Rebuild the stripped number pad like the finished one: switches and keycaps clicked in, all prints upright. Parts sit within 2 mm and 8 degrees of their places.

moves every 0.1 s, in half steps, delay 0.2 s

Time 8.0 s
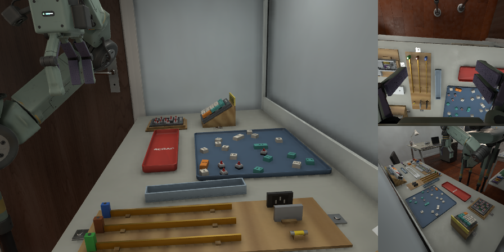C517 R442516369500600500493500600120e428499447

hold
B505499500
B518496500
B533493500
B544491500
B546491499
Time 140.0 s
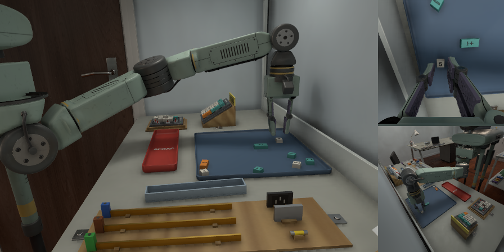C517 R556561433500600500400500509025e469519441

R500500500
R500502500
R500508500
R500516500500498500500
R500520500
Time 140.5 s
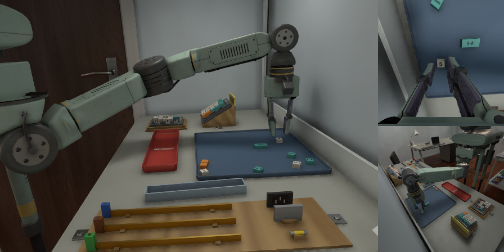C517 R556561433500600500400500509025e468519441

R500520500
R500514500
R500506500
R500502500
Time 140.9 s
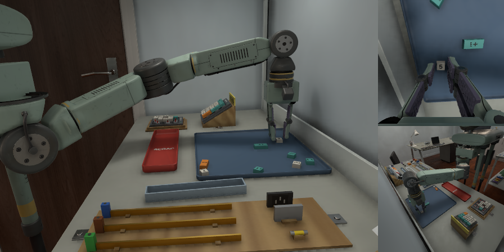C517 R556565433500600500400500509025e468521443

hold
R500500500500500500475
hold
hold
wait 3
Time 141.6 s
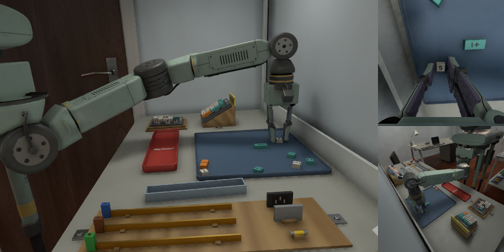C517 R556566433500600500400500509025e468522443

hold
hold
hold
hold
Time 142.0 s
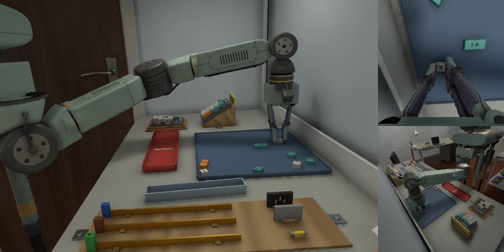C517 R556566433500600500400500509016e468522443

hold
hold
R500488500
R500474500500498500500
R494466501500496500500
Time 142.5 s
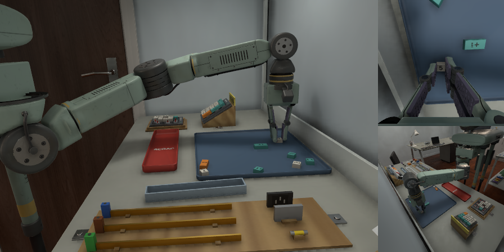C517 R556566433500600500400500509016e468522443

R481468506500492500500
R456472518500480500500
R431474528500468500500
R415480534498460500500
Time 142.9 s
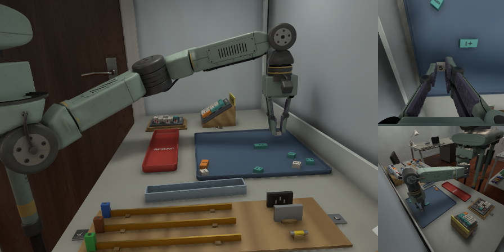C517 R555559434500600500400500505016e467518443

R408488538498456502500e410472558
R404494541498454502500e407476554
R406498544498454502500e407484548
R405502548498454502500
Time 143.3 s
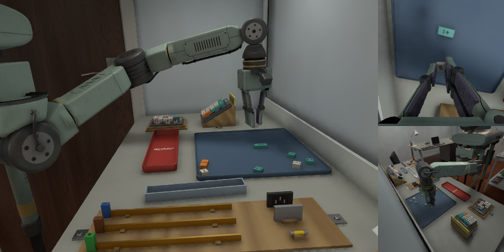C517 R537555441501600500403501477016e450513456

R409502548500456502500
R409502550500454502500
R411500552498454502500e411504526
R413500554498454502500e417516525
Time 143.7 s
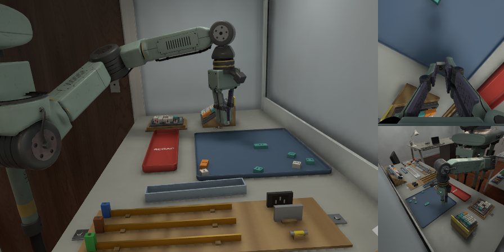C517 R517555451501600500416501446016e429509466

R414500558500454502500e416512516
R418500561500456502500e419508511
R420500565500456502500e426524513
R421502569500454502500e431526510
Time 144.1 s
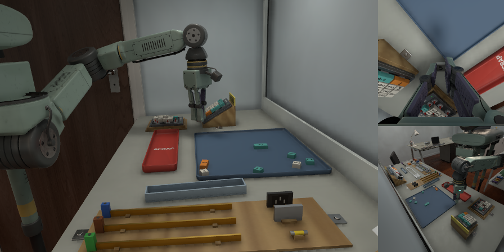C517 R498555463501600500440501420016e409511471

R425504572500454500500
R431502574500456500500
R437506577500458502500
R450508568500466502500
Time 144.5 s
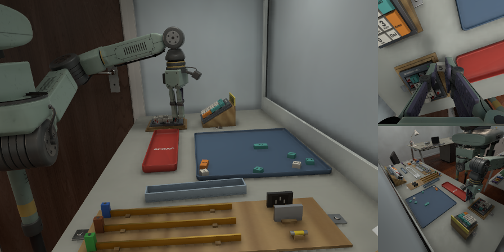C517 R481555478501600500471500404016e393515472

R463508557502472500500
R478506538502484500500
R490506517500494500500
R495502506
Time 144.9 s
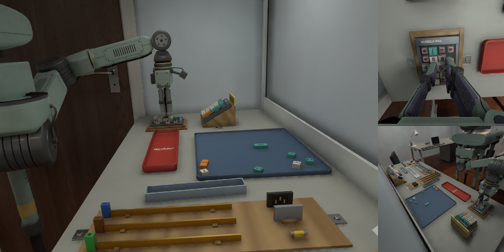C517 R470557493500600500498500400016e384516471

R500500502
hold
hold
R500504500
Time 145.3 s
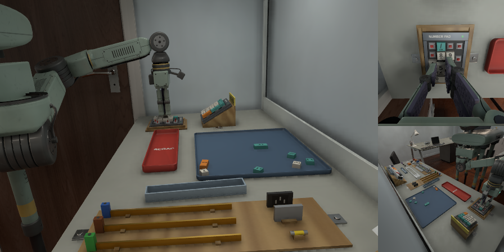C517 R468557496500600500500500400016e383516471

R500508500
R500512500
R500512500
R500510500
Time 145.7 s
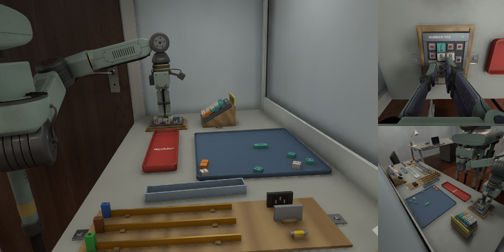C517 R469558496500600500500500400016e384516471

R500506500500500500510
R500502500500500500506
hold
hold
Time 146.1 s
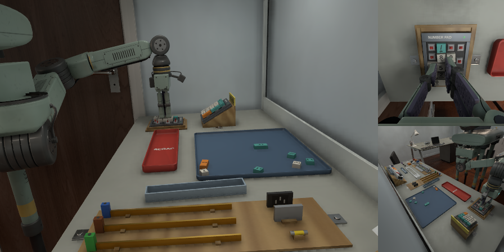C517 R469560496500600500500500400017e383517472

hold
hold
R500498498
R500494498
hold
